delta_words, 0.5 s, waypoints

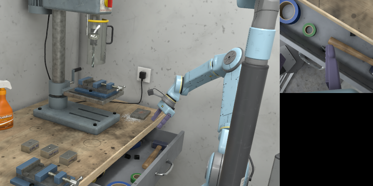R 113 540 1328, -56 82 -15, -28 -1 96, 72. Base. Camera 642, 3 30 95, 100 -9 0

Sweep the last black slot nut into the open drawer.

R right 15 up 19 near 8 tipaway 0 close 1 B500500500
